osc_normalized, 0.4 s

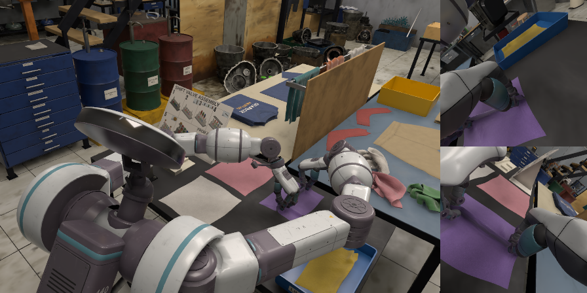R 932 -260 32, 0 0 -100, 20 98 0, 0, tips 21 47 154, 31 62 155, 4 58 153. L 753 -221 29, 0 0 -100, 21 98 0, 0, tips 21 -47 154, 30 -63 155, 6 -60 154. Base. Camera -274 -463 941, 74 40 -53, 50 -86 5

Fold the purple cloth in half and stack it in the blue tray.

[-0.005, 0.000, 0.188, 0.000, 0.000, 0.000, 1.00, 0.000, 0.000, 0.000, 0.000, 0.000, 0.000, 0.000, 0.000, 0.000, 0.008, 0.000, 0.182, 0.009, 0.008, 0.000, 1.00, 0.000, 0.000, 0.000, 0.000, 0.000, 0.000, 0.000, 0.000, 0.000, 0.000, 0.000, 0.000]
